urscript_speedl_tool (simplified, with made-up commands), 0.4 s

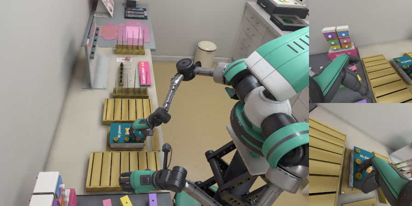R 0 965 828, 1 100 1, -94 0 35, 32, tips 14 24 124, 24 70 126, 7 71 126, -9 40 61, -21 39 55. L 6 830 526, -10 83 55, 99 1 16, 96, tips 15 12 123, 21 -106 124, 4 -106 125, -13 -107 122, -28 -104 102. Base. Camera 1001, 6 65 75, 100 -9 0

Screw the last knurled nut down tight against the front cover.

right: speedl(in_tool([-0.002, -0.001, 0.002, 0.00, -0.01, -1.92]), a=5)
right: rq_move(169)
right: set_thumb([0.000, 0.000, 0.000])
right: set_index([0.000, 0.000, 0.000])
right: set_middle([0.000, 0.000, 0.000])
right: set_ring([-0.002, -0.001, 0.006])
right: set_little([-0.001, 0.000, 0.004])
left: speedl(in_tool([0.000, 0.000, 0.000, 0.00, 0.00, 0.00]), a=5)
left: rq_move(0)
left: set_thumb([0.000, 0.000, 0.000])
left: set_index([0.000, 0.000, 0.000])
left: set_middle([0.000, 0.000, 0.000])
left: set_ring([0.000, 0.000, 0.000])
left: set_little([0.000, 0.000, 0.000])
set_base([0.000, 0.000, 0.000])
